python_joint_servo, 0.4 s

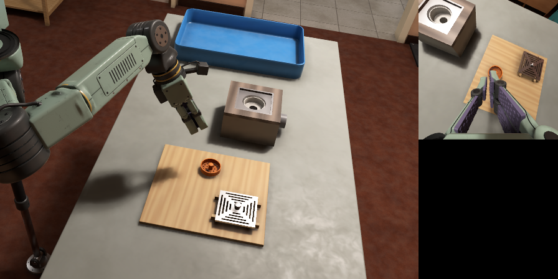R joints 60 108 -71 130 -90 81 52, 672 75 131, 47 7 -88, 37 -92 13, 4. Torso joints 576. Base. Camera 770 -752 834, -6 74 -67, 98 17 10
arm.servo_j([1.046, 1.880, -1.233, 2.270, -1.577, 1.415, 0.901])
arm.gripper.move(0.004)
torso.move(0.576)
base.move(0.000, 0.000, 0.000)

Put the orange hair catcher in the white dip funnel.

arm.servo_j([1.170, 1.851, -1.191, 2.386, -1.630, 1.404, 0.949])
arm.gripper.move(0.007)
